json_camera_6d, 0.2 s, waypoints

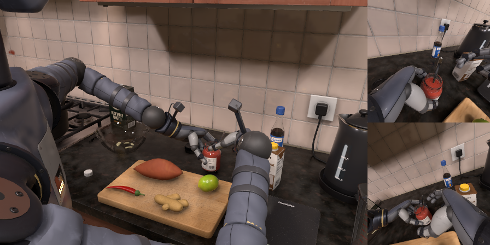R 114 59 889, -58 24 78, 73 -27 63, 76, tips 15 1 124, 24 92 125, 6 92 125, -10 40 66, -22 39 60. L 87 109 992, 53 84 -15, -67 30 -68, 52, tips 15 -14 125, 24 -80 125, 6 -81 125, -10 -42 56, -22 -42 51. Camera 541, 0 -92 -39
{"right": {"position": [0.114, 0.059, 0.889], "rotation": [-0.359, -0.933, 0.023, 0.733, -0.267, 0.626], "gripper": 0.076, "thumb": [0.015, 0.001, 0.124], "index": [0.024, 0.092, 0.125], "middle": [0.006, 0.092, 0.125], "ring": [-0.010, 0.040, 0.066], "little": [-0.022, 0.039, 0.060]}, "left": {"position": [0.087, 0.109, 0.992], "rotation": [0.524, -0.460, -0.717, -0.671, 0.296, -0.680], "gripper": 0.052, "thumb": [0.015, -0.014, 0.125], "index": [0.024, -0.080, 0.125], "middle": [0.006, -0.081, 0.125], "ring": [-0.010, -0.042, 0.056], "little": [-0.022, -0.042, 0.051]}}

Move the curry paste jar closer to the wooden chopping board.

{"right": {"position": [0.113, 0.059, 0.889], "rotation": [-0.361, -0.932, 0.023, 0.735, -0.268, 0.623], "gripper": 0.076, "thumb": [0.015, 0.001, 0.125], "index": [0.024, 0.092, 0.125], "middle": [0.006, 0.092, 0.125], "ring": [-0.010, 0.040, 0.066], "little": [-0.021, 0.039, 0.060]}, "left": {"position": [0.086, 0.117, 0.994], "rotation": [0.522, -0.461, -0.718, -0.673, 0.295, -0.678], "gripper": 0.037, "thumb": [0.019, -0.045, 0.117], "index": [0.023, -0.064, 0.122], "middle": [0.006, -0.065, 0.121], "ring": [-0.011, -0.042, 0.057], "little": [-0.022, -0.042, 0.051]}}
